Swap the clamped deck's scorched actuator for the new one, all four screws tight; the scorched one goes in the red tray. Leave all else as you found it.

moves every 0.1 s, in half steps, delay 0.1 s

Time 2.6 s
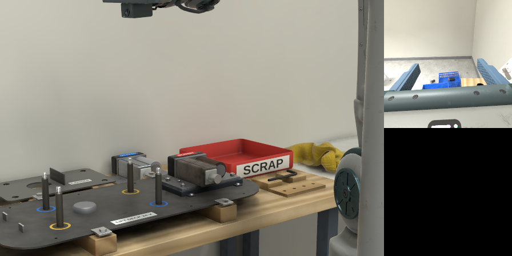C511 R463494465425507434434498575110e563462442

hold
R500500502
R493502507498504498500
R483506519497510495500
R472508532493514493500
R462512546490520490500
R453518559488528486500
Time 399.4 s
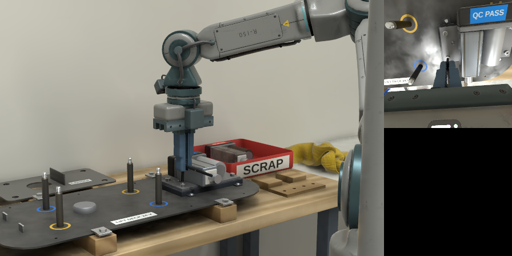C511 R499577547500600500578500562004e583502522

R500500500500494500500
hold
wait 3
R500502500
R502504500
R500506500
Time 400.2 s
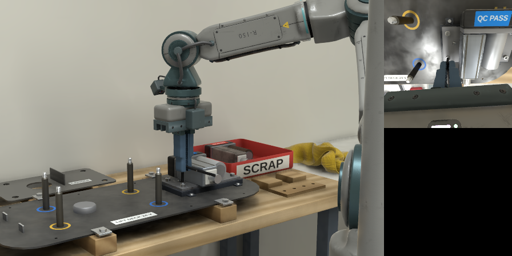C511 R499577547500600500575500566004e583503523

R500504500
R500504500e503510507
R500506500e503510507
Re502504502
hold
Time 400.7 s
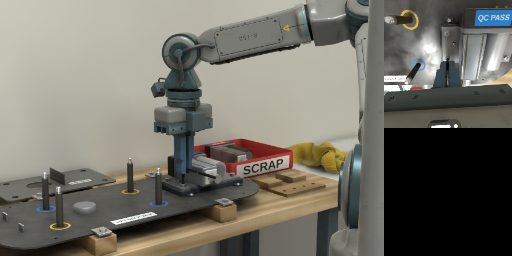C511 R499578547500600500575500566004e583505524

hold
R500500500500500500510
R500500500500500500509
hold
hold
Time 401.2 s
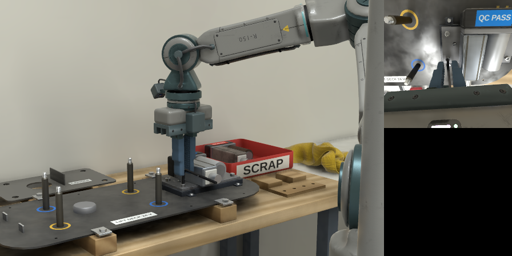C511 R499578547500600500575500566013e583505524

R505500495
R513502486502500502500
R523502471503500505500
R535502459505500505500
R538502458507500505500
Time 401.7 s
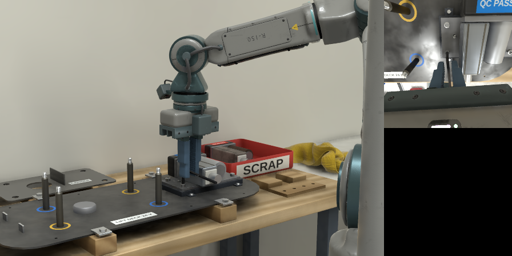C511 R503579543498600502575500566013e586503522

R530502467505500505500
R518502479
R508502491
R497500495498508500487e497502504
R491498494494520497500
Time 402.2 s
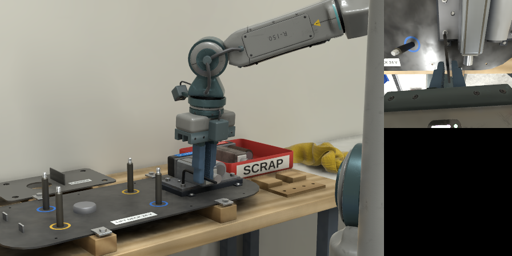C511 R508579536496600505575500566013e594499516

R483496491493534495500
R476496488491548494500
R471498489492556497500
R469500491496560499500
R467500492498560500500e465482492
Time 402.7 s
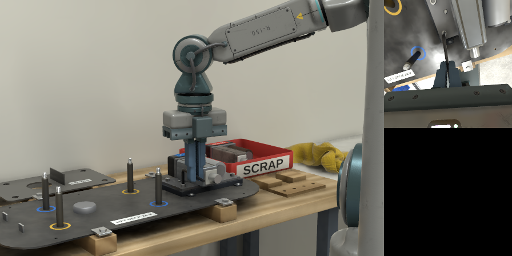C511 R504578534501600500594499534004e587495516

R466502494500562502500e467484492
R466502498500562502500
R464502500502562502500
R463502504502562502500
R462502508501562504500
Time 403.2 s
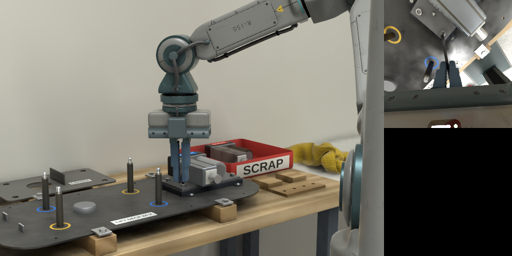C511 R497578533502600499599498483005e577491513

R465500512501556504500
R469502513502548502500
R476502512504534503500
R482502509503518505500
hold
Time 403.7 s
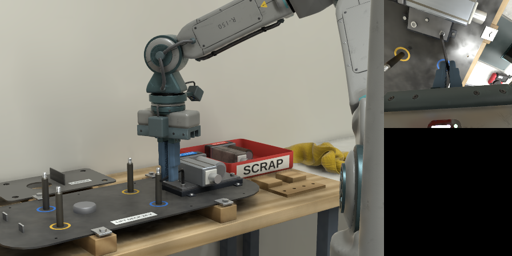C511 R493578535501600498586498449006e570488511

hold
R491502505502498502500
R493502503502490502500e507506505
R500502500504480503500
R505502497502474502500
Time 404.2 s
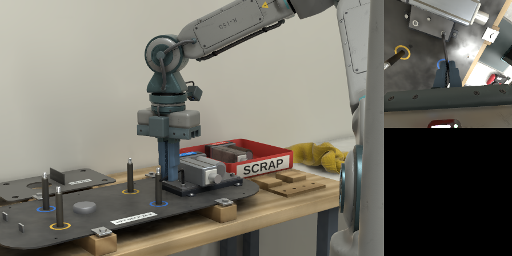C511 R493578535501600499589499454004e570488512

R507502495502476502500
R507502497500480500500
hold
R502502500500496500510
R500502500500498502509
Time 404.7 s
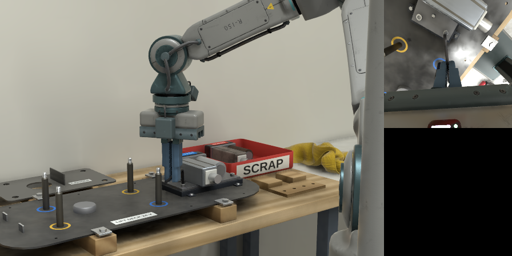C511 R494579534500600500595500469004e573489512

hold
hold
R502498500
R504498511502500498500
R508500524505500497500
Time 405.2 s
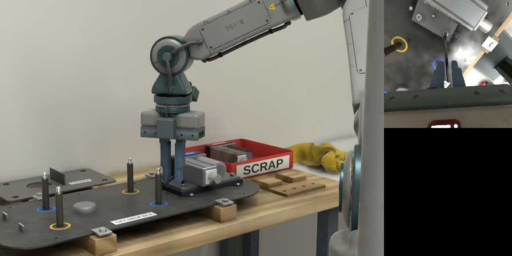C511 R494579534499600500595500469013e574489512

R513500541507500497500
R518500550509500497500
R517500545509500497500
R511500532
R505500519
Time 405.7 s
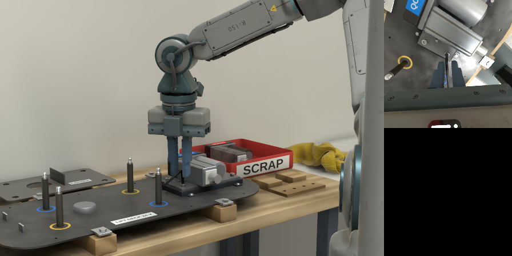C511 R498579545502600506595500469013e574489513

Re503504505
R500500500502500500500
R500498498
hold
hold
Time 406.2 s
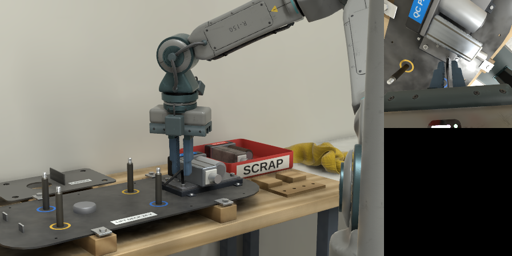C511 R498578546502600507595500469013e575490513

hold
R500500500500500500487
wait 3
R500498500
R500492500
R498486500
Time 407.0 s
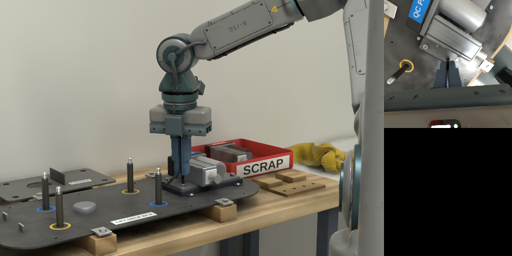C511 R498578546502600507595500469004e574490513

R498482500
R500488500498494500500
R502494500498484500500
R502500502498466500500
R502502502496446501500e523528522
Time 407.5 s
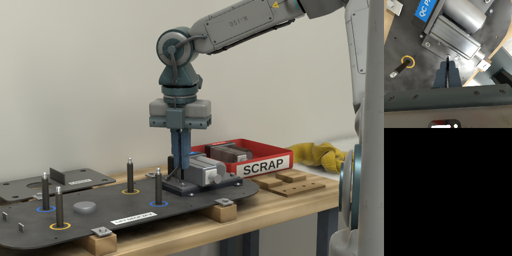C511 R498575546502600506597500477004e575489512

R502504500496430501500
R504504501496420501500
R502504500494420499500e521542532
R502504502494424497500
R504504503496438497500
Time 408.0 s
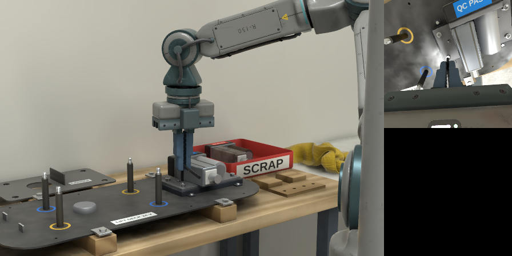C511 R499576546499600502591500542004e581498519

R502502498498456500500
R502500500498474500500
hold
R500500500500496500500
hold
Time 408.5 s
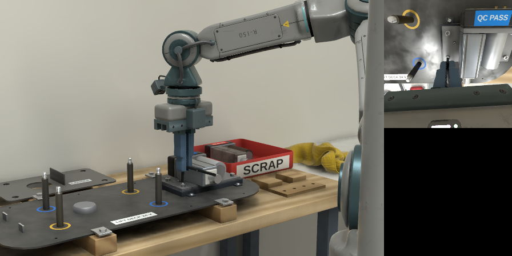C511 R499577547500600500575500566004e583503523

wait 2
R500500500
R500502500
R500504500
R500504500
R500504500
R500506500
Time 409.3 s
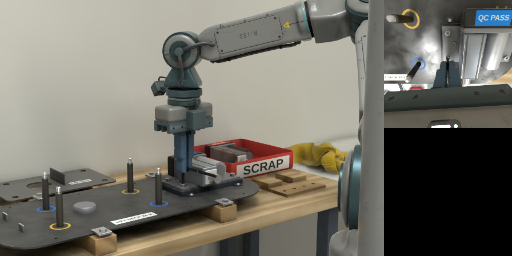C511 R499577547500600500574500567004e583503523

R500506500
hold
hold
R500500500500500500510
R500500500500500500509
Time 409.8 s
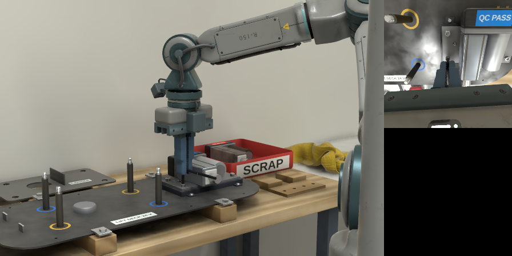C511 R499578547500600500574500567004e583503523

hold
hold
R502500498
R508502489502500500500
R518502479504500503500e524492490
R530502467505500505500e542488481
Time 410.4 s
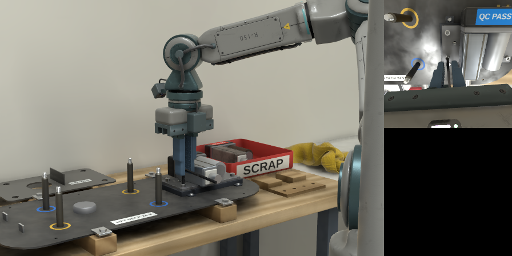C511 R500578546500600500574500567013e583503522

R537504460505500505500e549482472
R535504461505500505500e544482471
R525502472e532488479
R513502486502500502500
R503502494500502500487
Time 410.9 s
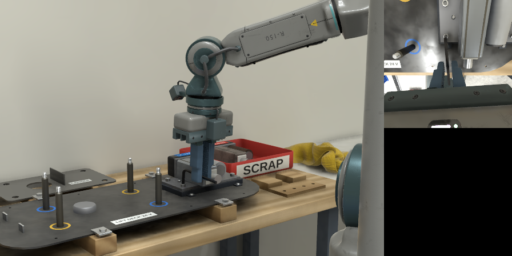C511 R508579537496600505574500567013e594499516

R492498497496514497500
R487496494493528495500
R481496491491540494500
R475496490491550494500
R469498489494558497500
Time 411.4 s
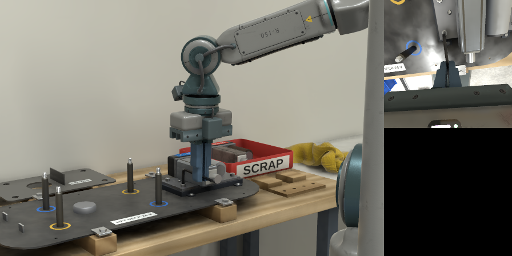C511 R507579536499600502585500553005e590496516

R462500485498560502500e463482494
R456502486499560504500e464484494
R455502490501560504500e463482492
R454502496501560504500
R453500500501560506500
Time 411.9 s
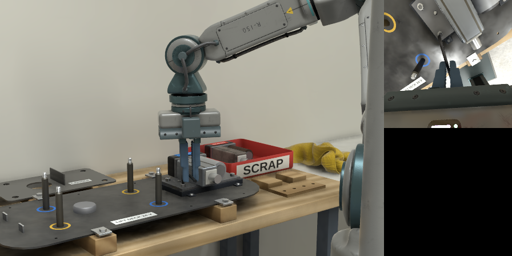C511 R502578534503600499600497506007e580491513

R453500504501560506500
R454500508501558504500
R458500511503552505500
R463500514503542507500
R469500513503526507500
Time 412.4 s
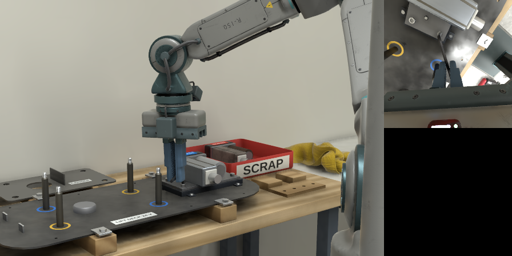C511 R495578534503600498591496459007e571488511

hold
hold
hold
R483500507503496507500
R487502506503484507500
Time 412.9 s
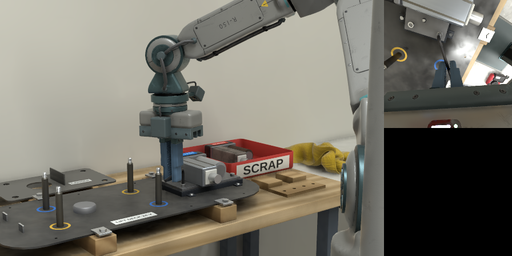C511 R494578534503600498587497451007e570487511

R495502503503472507500e519508505
R504502501503464505500
R509502497502468502500
R508502499502476502500
R506502499
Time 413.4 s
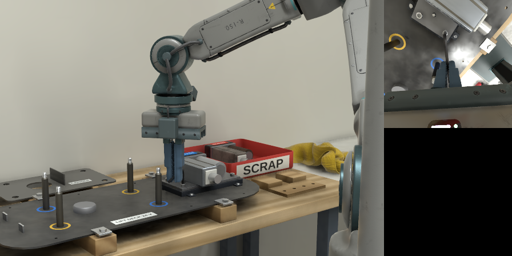C511 R495579534501600499597499476004e574489512

R502500500500496502510
R502500500500498500509
hold
R500500500
R498500502
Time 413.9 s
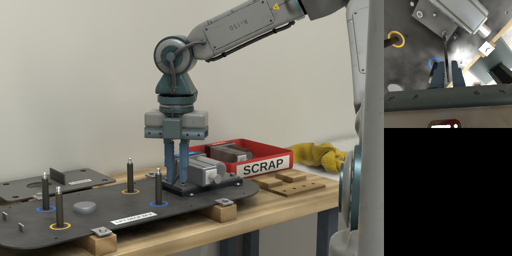C511 R496579534500600500598500480013e575489512

R500500510502500498500
R506500525504500499500
R509500542506500499500
R511500553509500497500
R508500546509500497500
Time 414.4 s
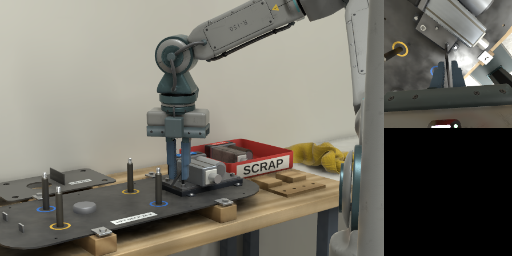C511 R497579540501600503598500480013e575489512

R506500534506500499500e503508509
R505498517
hold
hold
hold
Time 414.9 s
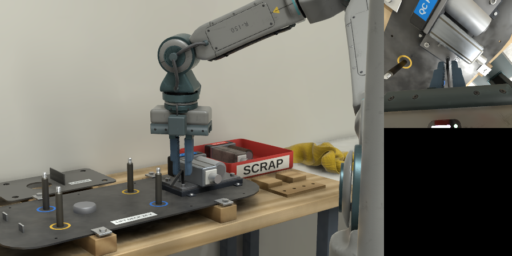C511 R499578546502600507598500480013e575491514

R500500500500500500487
hold
hold
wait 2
R500494500
R500488500
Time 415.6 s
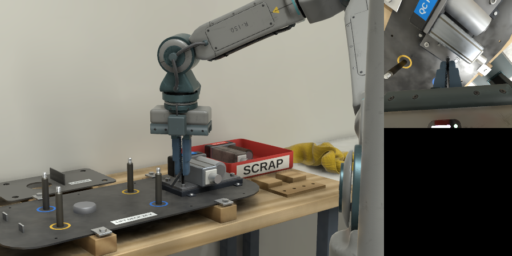C511 R499578546502600507598500480004e575491514

R500482500
R500484500502498500500
R500492500500488500500
R500498500498474500500
R500502502496456501500
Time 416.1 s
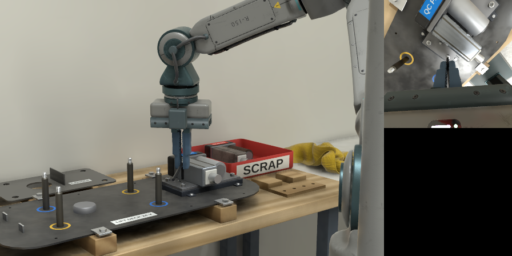C511 R499575546501600507599500486004e576490512

R500504502496438501500
R504504503496424499500e525538531
R502504502494418499500
R502504502494422497500
R502504500496430497500
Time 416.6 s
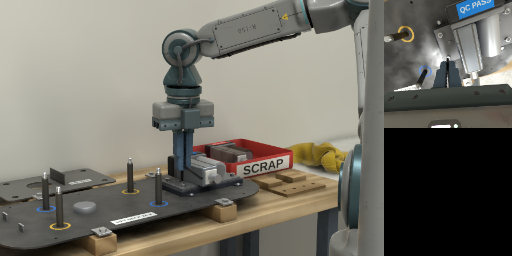C511 R499576547499600502588500547004e581498519

R502502498498446498500
R502502500498464500500
R502502500498482500500e504516511
hold
hold
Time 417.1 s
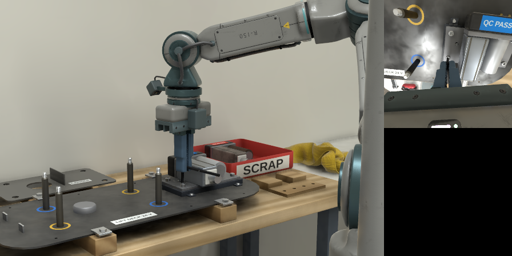C511 R499577547500600500566500575004e583503523

R500500500
hold
R502502502
R502504500
R500504500
R500504500
R500504500
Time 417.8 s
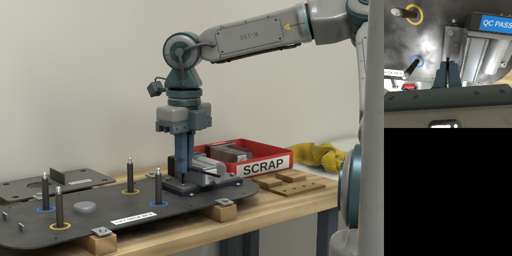C511 R500577547500600500566500575004e583504523

R500506500
hold
hold
R500502500500498500510
R500502500500498500509
